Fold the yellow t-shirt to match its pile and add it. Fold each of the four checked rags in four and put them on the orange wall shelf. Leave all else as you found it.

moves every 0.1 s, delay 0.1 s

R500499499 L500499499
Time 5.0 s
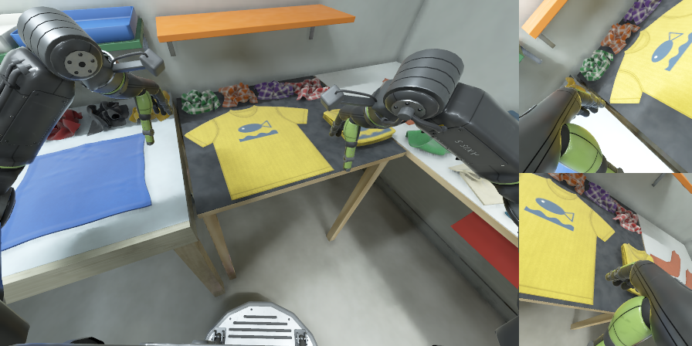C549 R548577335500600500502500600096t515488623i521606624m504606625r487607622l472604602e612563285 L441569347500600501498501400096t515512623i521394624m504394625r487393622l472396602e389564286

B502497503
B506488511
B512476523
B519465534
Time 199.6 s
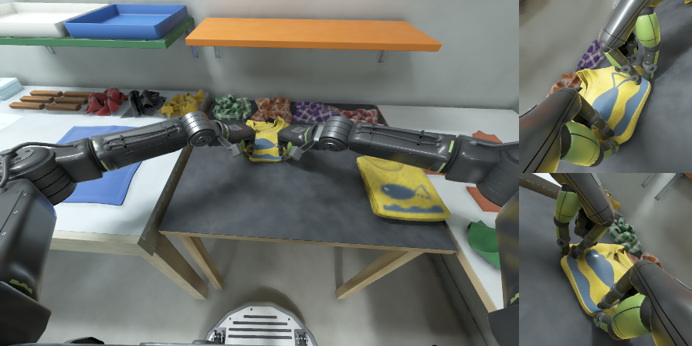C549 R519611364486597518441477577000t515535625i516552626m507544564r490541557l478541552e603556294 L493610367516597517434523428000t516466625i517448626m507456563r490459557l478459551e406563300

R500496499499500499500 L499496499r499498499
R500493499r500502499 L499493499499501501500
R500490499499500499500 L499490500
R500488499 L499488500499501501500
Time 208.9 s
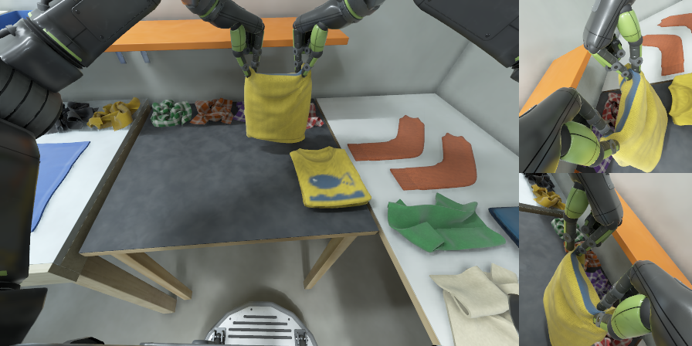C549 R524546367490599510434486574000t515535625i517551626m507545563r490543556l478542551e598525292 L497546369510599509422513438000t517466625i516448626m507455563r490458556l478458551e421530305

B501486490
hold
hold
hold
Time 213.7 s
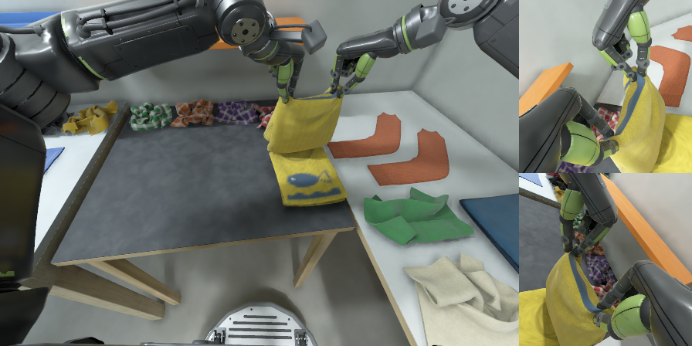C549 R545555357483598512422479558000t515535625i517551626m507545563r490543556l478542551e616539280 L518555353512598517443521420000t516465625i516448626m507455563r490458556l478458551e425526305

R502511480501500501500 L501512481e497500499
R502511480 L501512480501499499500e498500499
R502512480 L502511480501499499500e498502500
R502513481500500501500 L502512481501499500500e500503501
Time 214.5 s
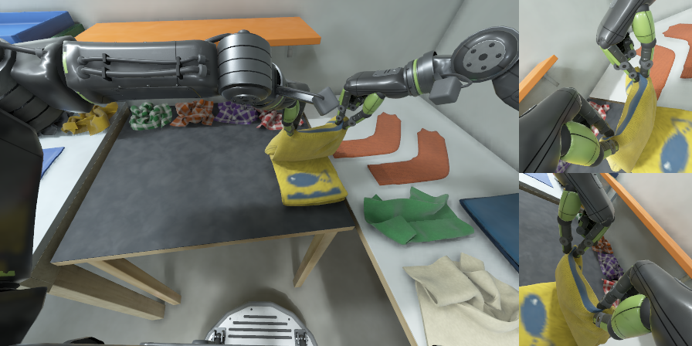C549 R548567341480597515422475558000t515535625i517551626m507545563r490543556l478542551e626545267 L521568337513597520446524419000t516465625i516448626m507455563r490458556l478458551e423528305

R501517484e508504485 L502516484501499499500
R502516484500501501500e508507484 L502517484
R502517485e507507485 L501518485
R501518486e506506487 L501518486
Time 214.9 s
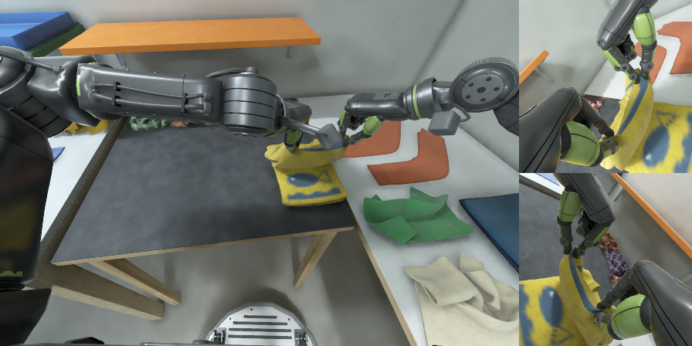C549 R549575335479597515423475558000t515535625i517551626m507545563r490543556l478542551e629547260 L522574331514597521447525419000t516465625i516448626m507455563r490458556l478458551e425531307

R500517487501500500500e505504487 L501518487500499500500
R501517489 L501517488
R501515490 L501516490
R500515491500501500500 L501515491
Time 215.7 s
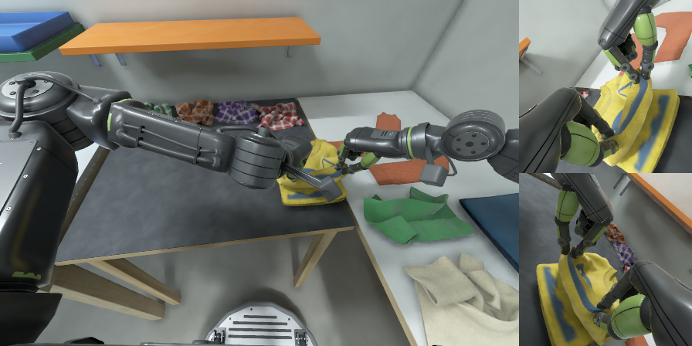C549 R550590327480597515424475560000t515535625i517551626m507545563r490543556l478542551e632551253 L523590323513597521449525418000t516465625i516448626m507455563r490458556l478458551e429539309

R500513495 L500513494e504506502
R499512495500501499500 L500513495499499501500
R499510496 L500510497
R499507497 L499507498
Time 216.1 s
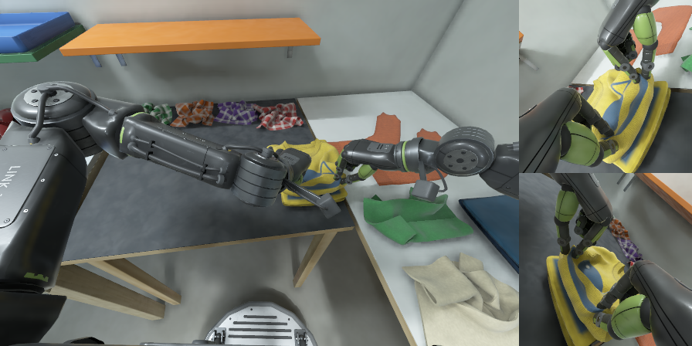C549 R550596325481597515424475560000t515535625i517551626m507545563r490543556l478542551e632552251 L524596321512597520449524417000t515465625i516448626m507455563r490458556l478458551e431543310

R499503499
L499500499
hold
hold
hold
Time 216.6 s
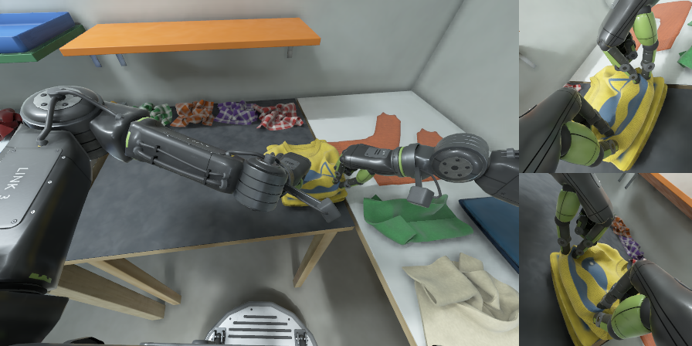C549 R550597325481597515424475560000t515535625i517551626m507545563r490543556l478542551e632552251 L524597321512597520449524417000t515465625i516448626m507455563r490458556l478458551e431543310

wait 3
R499501498 L499502497
R500504496 L498505496
R500506495 L498506495
R500506496 L498506495
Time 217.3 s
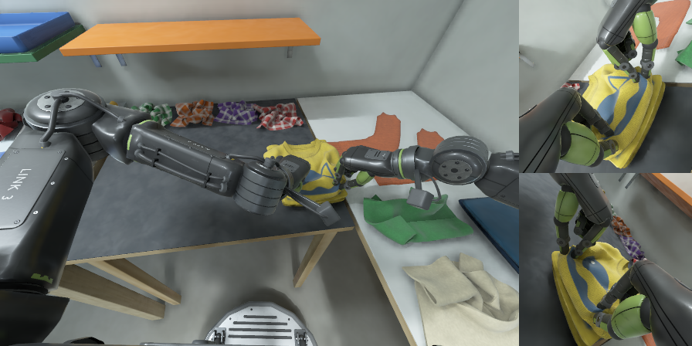C549 R550599324481597515424475560000t515535625i517551626m507545563r490543556l478542551e632552250 L523599319512597521449524417000t516465625i516448626m507455563r490458556l478458551e431545311

R500506496 L498506495
R500506496 L498506496
R500504497 L498504497
L498503498500500500500
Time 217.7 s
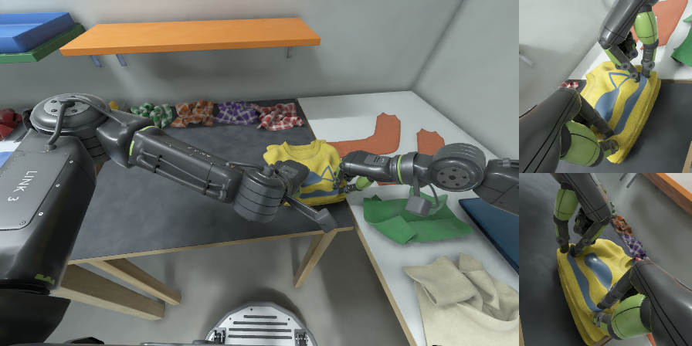C549 R551601323480597516424475560000t515535625i517552626m507545563r490543556l478542551e633553250 L523600319513597521449525417000t516465625i516448626m507455563r490458556l478458551e432546311

hold
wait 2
Rt502520493i503483493 Lt501481493i503518493
Rt501510496i501494497m500499504r500499502l501499502 Lt500490496i501507497m500501504r500501502l501501502
Rt500496499i499510500m500500507r500498506l500499503 Lt500504499i499491500m500502508r500502506l501502505
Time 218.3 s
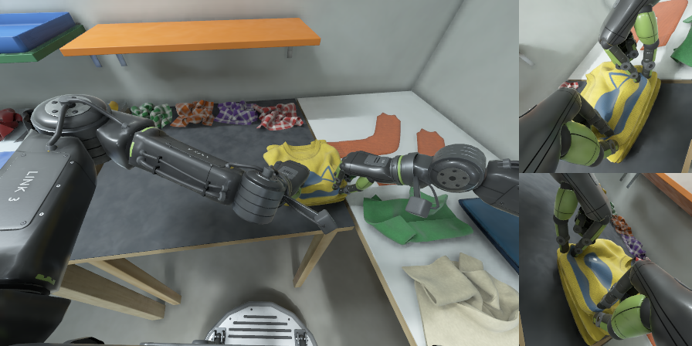C549 R551601323480597516424475560000t515536625i517552626m507545563r490543556l478542551e633553249 L523600318513597521450525417000t516465625i518448626m507455563r490458556l478458551e432546311

Rt499488500i497518500m500499510r500498509l501498507 Lt499511499i497483499m500501507r500502509
Rt500486500i499516499m500498505l500499504 L499502499t499512500i498482499m500500506l500501504
Rt500489500i499514499m500499504 Li498483498m500500502
Rt500497500i499508499r500500502l500500502 Lt500503500i499488499m500500502r500500502l500500502
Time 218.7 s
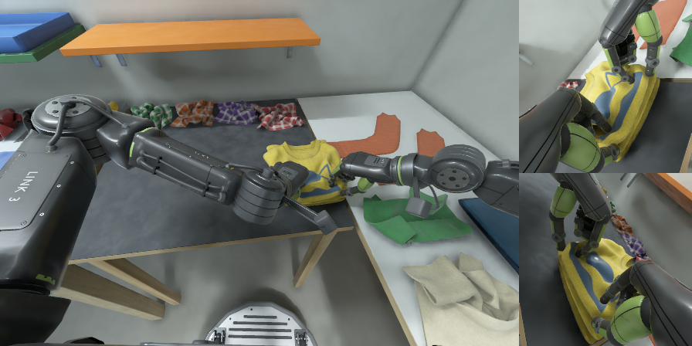C549 R551601323481597515424475560015t515525624i515568625m507543572r490540565l479540557e633553249 L523601318513597521449524417015t515475624i515433625m507457571r490460565l479461557e432547311

Lm500500502
Rt500506500i500501500 Lt500499500i500497500l500500502
Rt501511498i501492499m500501499r500500498 Li500500501
Rt501516496i502485498m500500497r500500497l500500497 Li500502501
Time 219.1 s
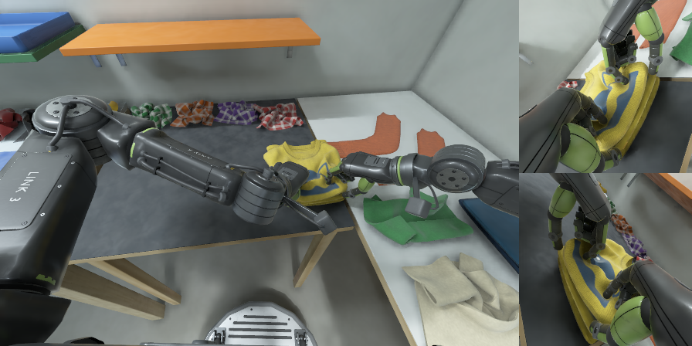C549 R551601323481597515424475560017t515526624i515573625m507543574r490540566l479540559e633553249 L523601318513597521449524417020t515476624i515424624m507457573r490460566l478461559e432547311

Rt501515496i502484497m500500497 Li500503501l501500501
Rt500509498i501491498m500500497r500500497l501500497 Li500504500
R499498499t500502500i500498500m500500497r500500497l501501498 L499498499i500504500
R499497499t500499501i500501501m500500497l501501498 L499497499t500497500
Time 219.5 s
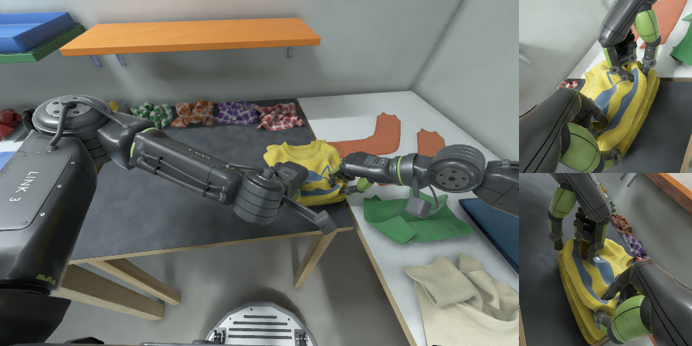C549 R551601323481597515424475560000t516539622i516561623m507543569r491540562l479540555e633553249 L523601318513597521449524417018t515476624i515428625m507457574r490460566l479461560e432547311

R499495499t500497501i500502501m500500497r499500497l500500498 L499495499t501490498i502508499m500500498r500500498l500500498
R499493499t500497501m500500497l500500498 L499494499t501483496i502515497m500500497r500500497
R499491499i499502501m500501499r499501499l500500499 L499492499m500500497l501500497
R499489499t499498501i499502501m500501501r500501501l500500501 L499489499t500494499i500505499m500500497r500500497e501489499
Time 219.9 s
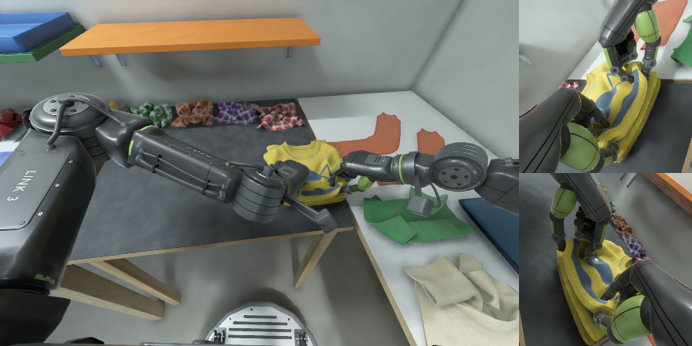C549 R551599323481597515424475560003t516536623i516564624m507544566r490540559l479540553e633552249 L523599318513597521449524417000t516462621i516440623m507457571r490460564l479461558e432545311

R499486499m500500503r500501502l500500502 L499486499t500501501i500499501m500500497r500500497l501499498
R499483499m500500503r500500503l500499503 L499483499t500503501i500498501m500500497r500500497l500500498
R499480499m499500503 L499480499m500500497r500500497l500500498
R499481499t500499500m499500503r500500502l501499502 L499482499t499502501i499499501m500499498r500499498l500499498
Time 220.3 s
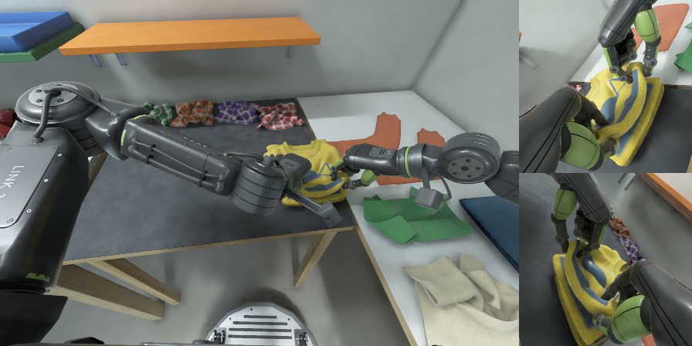C549 R551593323481597515424475560006t515534624i515565625m507544569r490541562l478540556e633551249 L523593318513597521449524417002t516464623i516438624m507457568r490460561l479460555e431540310

R499490499l501500502 L499489499t500502501i499498501m500499500l500499500
Rt500490500i499504500m500499503r500500502l501499502 Lm499500502r500499501l500500501
Rm500500502r500500502l500500502 Lt500507501i500498500m499500503r500500503l500501502
Ri500503500m500500502r500500502l500500502 Lt500510501i500495500m500502505
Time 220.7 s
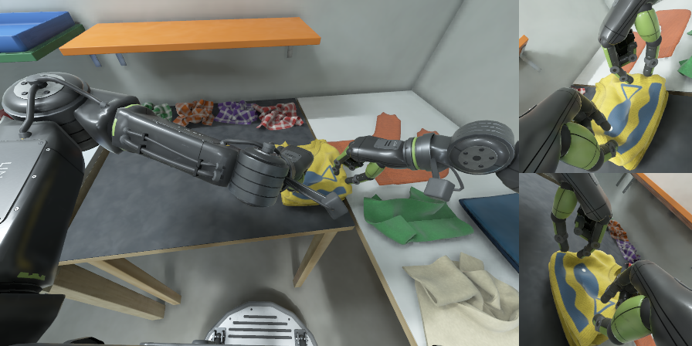C549 R551589323481597515424475560014t515527624i515568625m506543573r490540564l479539558e633551249 L523589318513597521449524417006t515467624i515435625m506456568r490460561l478460555e431538310

Rm500501502 Ll500500502
Lm500501504r500500502l500500502
Rm500500501 Lr500500502
Rt500500501 Lm500499502r500500502l500500502
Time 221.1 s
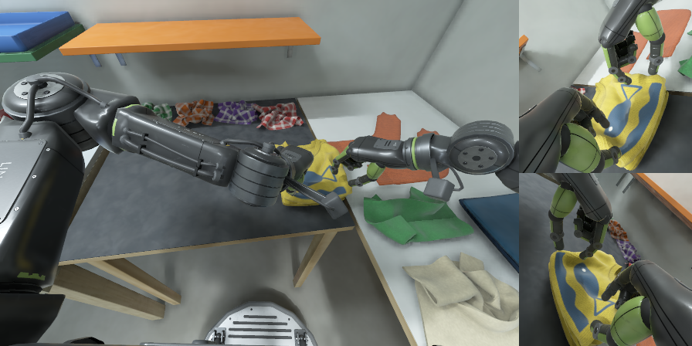C549 R551589323481597515424475560018t515524624i515569625m506543574r490541566l479539560e633551249 L523589318513597521449524417016t515476624i515430625m506458573r490460564l478460558e431538310

R499498499 L498499499m500499501r500500502
R503497501500501500500 L493497500500499500500m500499501
R509495504499502499500 L486495502499498500500
R516492507499504498500 L478493503498497501500l501501501
R520490509499505498500 L471491505498496501500e475491491
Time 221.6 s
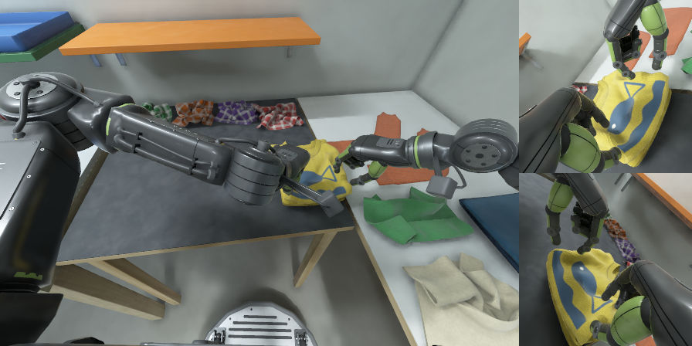C549 R554588324482597515425477562017t515524625i515569625m506543574r490541566l479539560e633550248 L519588319512597520451523416017t515476624i515430625m506457574r490460566l478460559e426538308

R523490510498505499500 L467490505498495501500
R524489510498505499500 L466489505498495501500
R524489511499506498500 L467489505498495501500
R523490510499506498500 L468489506498495501500
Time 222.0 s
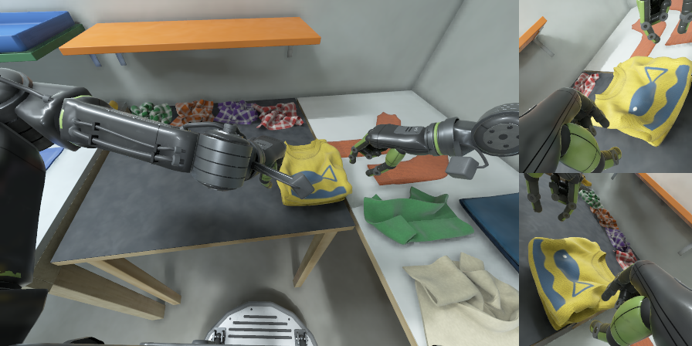C549 R566584330485598514431480569017t515524625i515569625m506543574r490541566l479539560e633550246 L504584322509598517458520412017t515476624i515430625m506457574r490460566l479461560e413535303

R519491508499504498500 L474492504498496501500
R513493506499503498500 L481494503499497501500
R507496503 L489496501
hold
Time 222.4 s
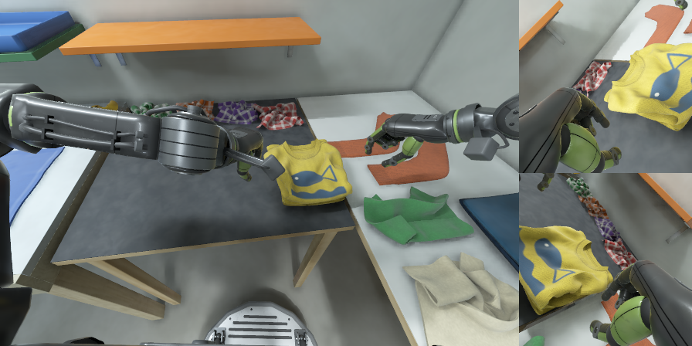C549 R572581333488598513434482573017t515524625i515569625m506543574r490541566l479539560e634549246 L496581323507598516461518409017t515476624i515430625m506457574r490460566l479461560e405534299

hold
hold
Li500499500
Lt500507501i500491502m499501508r500501504
Lt500518502i501482502m498489531r499499523l501503511
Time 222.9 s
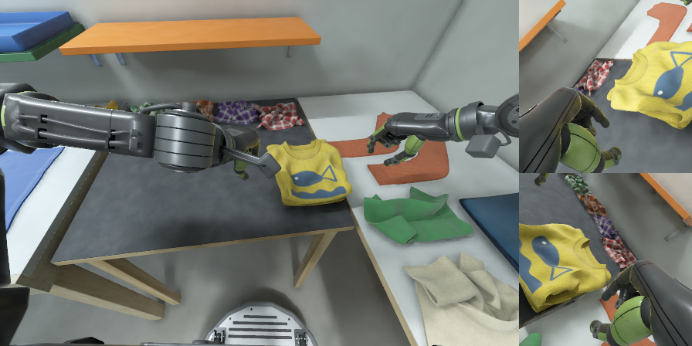C549 R572581333488598513434483573017t515524625i515569625m506543574r490541566l479539560e634549246 L495581323507598516461518409019t515477625i515428626m506457576r490460567l479461560e405534299

Lt500530500i503472500m497461547r496476549l499493536
Lt500526498i504477498m498446540r496450551l495462547
Lt500519497i504486498m500453519r498436530l491435529
Li503492498m501477504l494449509
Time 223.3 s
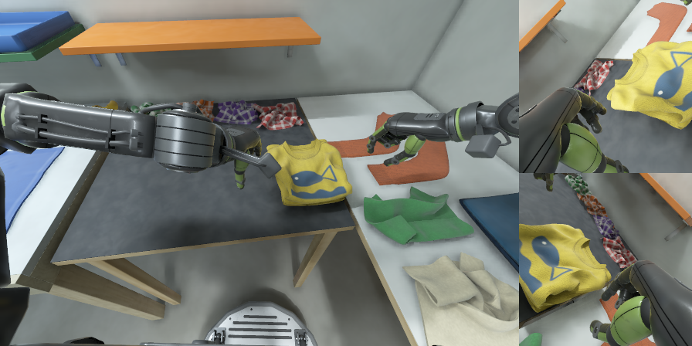C549 R572581333488598513434483573017t515524625i515569625m506543574r490541566l479539560e634549246 L495581323507598516461518409090t515508624i519399626m504408626r486415624l474427609e405534299

Lm500486500l498472495
Lm500492499r501494498l501492496
Rt500499500i500501500 Ll500494497
Rt500493501i500507501m500501509r500500503l500500501
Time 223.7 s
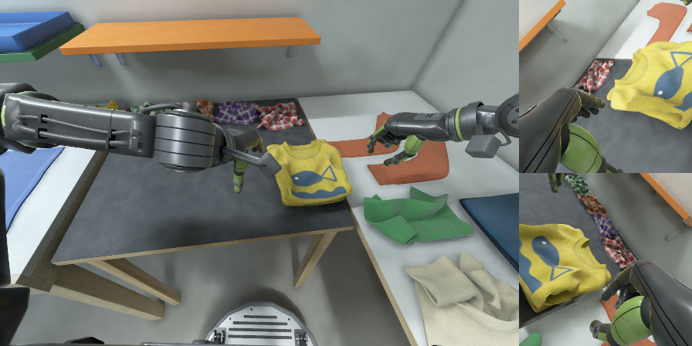C549 R572581333488598513434483573017t515524625i515570625m506543574r490541566l479539560e634549246 L495581323507598516461518409096t515512623i521395624m504394625r488394622l473400604e405534299

Rt500481502i500520502m499508529r499500523l501497511 Lr500499500
Rt500470499i503529500m497535546r497523549l499507536 Ll500498499
Rt501475498i504527498m498554539r495550552l496538547
Rt501481497i503513498m499547520r498564530l491565529
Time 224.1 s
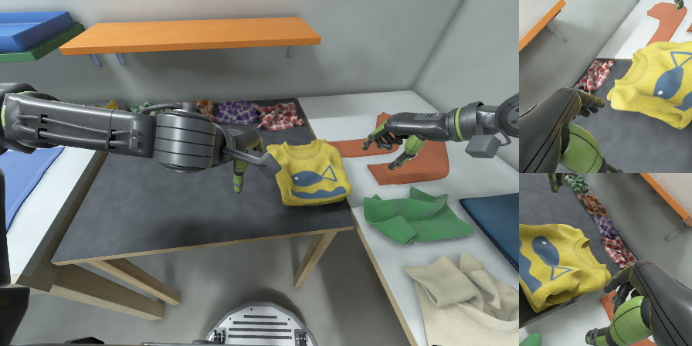C549 R572581333488598513434483573075t515497625i518599626m504574622r488561615l478547597e634549246 L495581323507598516461518409096t515512623i521394624m504394625r488393622l472396602e405534299

Ri503507498m500526504l494553508
Rt500496499m500514500l498530493
Rm500509500r501507498
R499499500500499500500l500505497 L498499500500501500500
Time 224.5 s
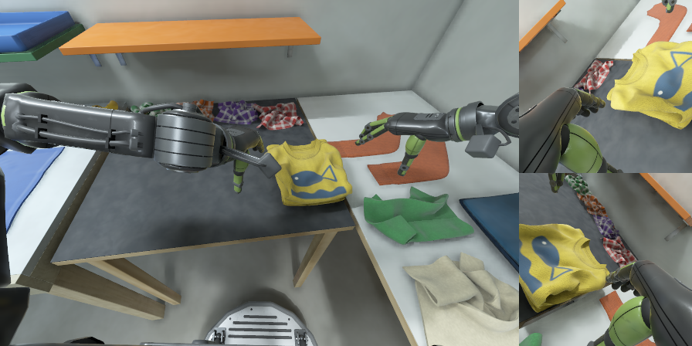C549 R572581333488598513434483573096t515488623i521604625m504605626r487605622l472602603e634549246 L495581323507598516461518409096t515512623i521394624m504394625r488393622l472396602e405534299

R501499502500496499500l500502499 L496499502499504500500e493498495
R503499505500493499500 L493499505499507501500
R505499508499490498500 L491500507499511502500
R506500509499488497500e495497515 L491501508498513502500
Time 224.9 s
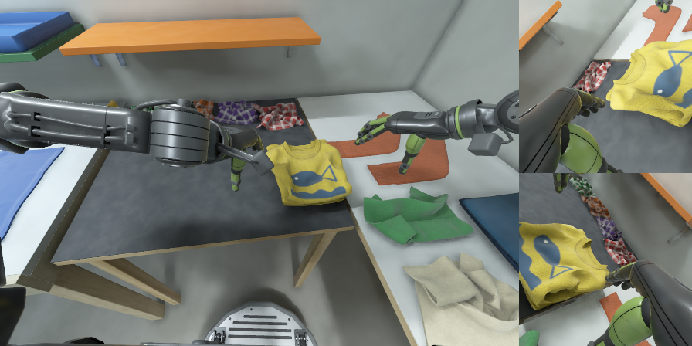C549 R573582335488599512428483568096t515488623i521604625m504606626r488607621l472604602e633549249 L494581325507599515454516412096t515512623i521394624m504394625r488393622l472396602e401534296

R505501510499487497500e494496517 L491501509498514502500
R505501510499487497500 L492502509498514502500
R504502510499487497500 L492503509498514502500
R503502511499487498500 L493502509498514502500
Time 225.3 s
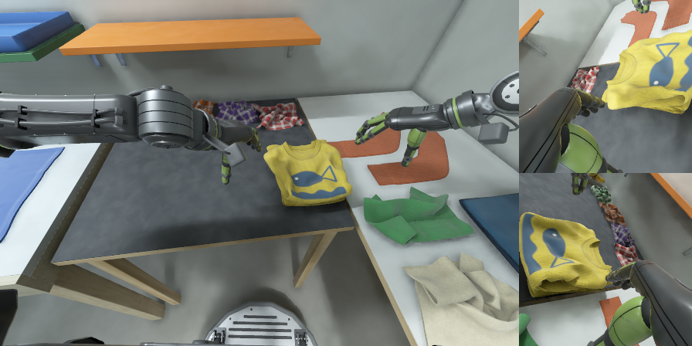C549 R577583340491599507415489551096t515488623i521604625m504606626r488607621l472604602e630548257 L490583329506599509435511425096t515512623i521394624m504394625r488393622l472396602e396536292

R503504511499487498500 L493503510498514501500
R502504511499487497500 L494504511498514501500
R501504511499487497500 L495505510499514502500
R501505511499487497500 L495506510499514502500
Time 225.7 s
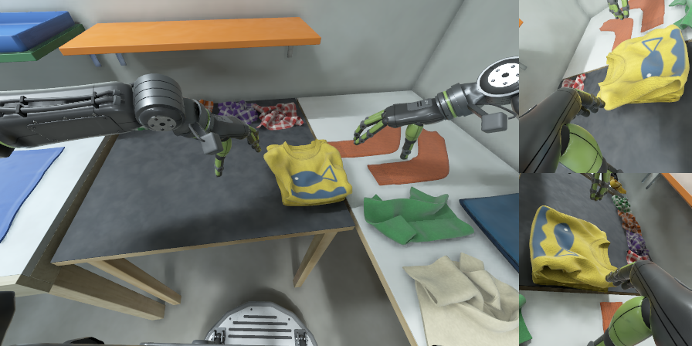C549 R578585344493600504407492535096t515488623i521604625m504606626r488607621l472604602e626549267 L488585334505600506422507438096t515512623i521394624m504394625r488393622l472396602e394539292

R501506511499488497500 L496506510498514502500
R500507512499488497500 L496507510498514502500e505504505
R499508512499487497500 L497508510498514502500
R498509511499487497500 L497509511499513502500
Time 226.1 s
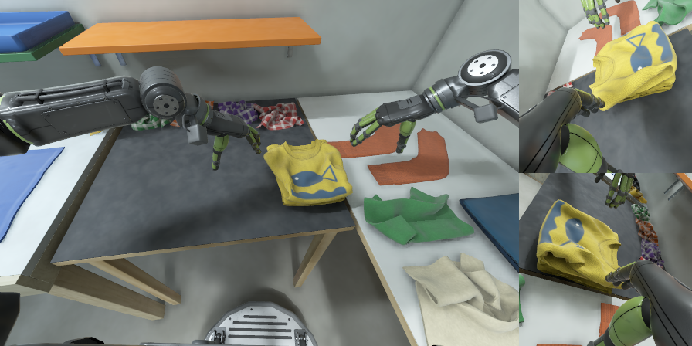C549 R579588349497600501402496517096t515488623i521604625m504606626r488607621l472604602e620550277 L487588338502600502410503456096t515512623i521394624m504394625r488393622l472396602e397541294

R498509512499487497500 L498510511499513502500
R498514512500487498500 L498514511499513501500
R497522512500486499500 L498523511499513501500
R496526511500487499500 L499528510500511500500
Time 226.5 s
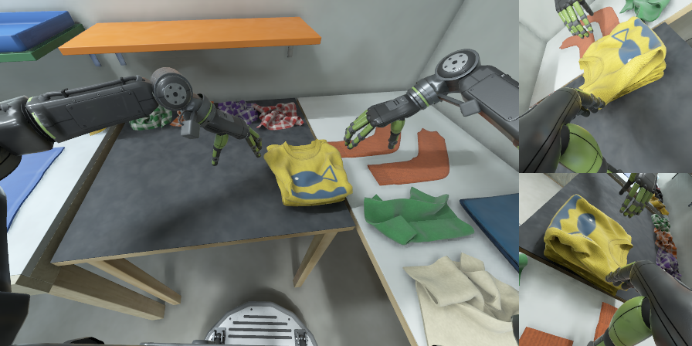C549 R578595356499600500400499494096t515488623i521604625m504606626r488607621l472604602e611552287 L486595344500600500403500476096t515512623i521394624m504394625r488393622l472396602e401547297

R496523509500490500500 L500525508500508500500
R497516505501494500500e487502511 L500516505501505500500
R499507501e494501506 L500507501
Re498500502
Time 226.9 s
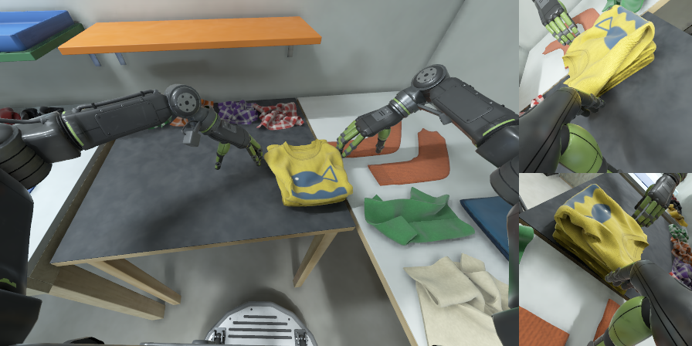C549 R577603358500600500401500484096t515488623i521604625m504606626r488607621l472604602e606554291 L486604346500600500401500485096t515512623i521394624m504394625r488393622l472396602e403552299

hold
hold
R497499499 L501499500
R495499499 L503499501
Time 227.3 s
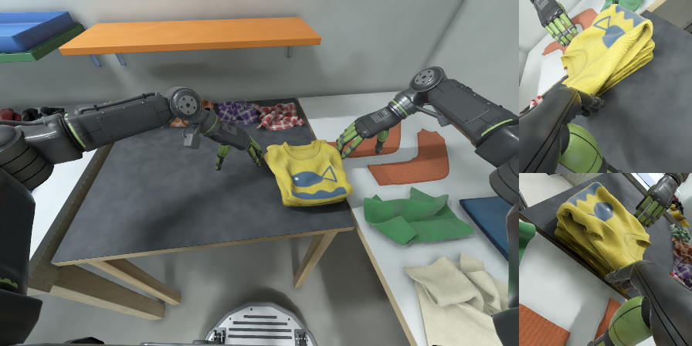C549 R577603358500600500401500484096t515488623i521604625m504606626r488607621l472604602e606554292 L487604347500600500401500484096t515512623i521394624m504394625r488393622l472396602e403552299

R494499498 L506500501
R492499498 L508500500
R491499498 L508500500
R491499498 L507499500
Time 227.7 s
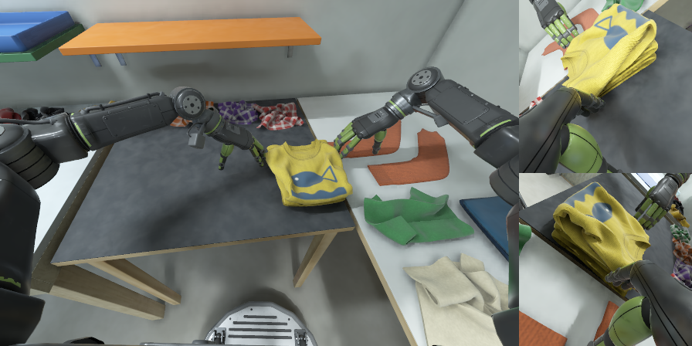C549 R575603358500600500401500484096t515488623i521604625m504606626r488607621l472604602e606555291 L489604347500600500401500484096t515512623i521394624m504394625r488393622l472396602e406553301

R491498498 L507498500
R491498498 L507497500e508496505
R490497498 L507497500
R491497498 L507498500
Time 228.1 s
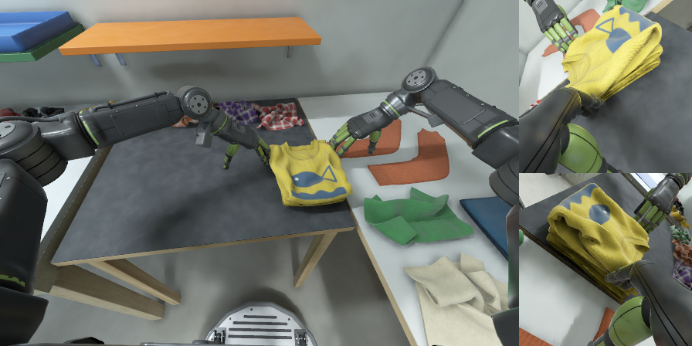C549 R570603358500600500401500485096t515488623i521604625m504606626r488607621l472604602e606555291 L493603348500600500401500484096t515512623i521394624m504394625r488393622l472396602e408551302

R490497498 L507497500
R490497497m500501499 L507496500
R492497498m500504499 L506496500
R494498498m500507499 L505497500i500497499m500497500
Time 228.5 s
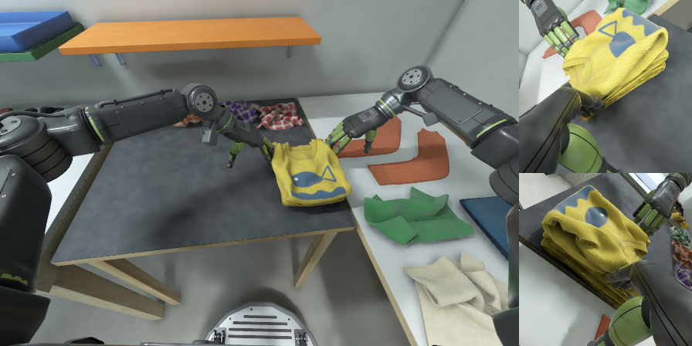C549 R568602357500600500401500485096t515488623i521604625m504600626r488607621l472604602e606554292 L495602348500600500401500484096t515512623i521397625m504396625r488395622l472396602e411551303

R495499499m500509499
Rm500502500 L501499499m500497500
Lm500497500
R500498498m500499500
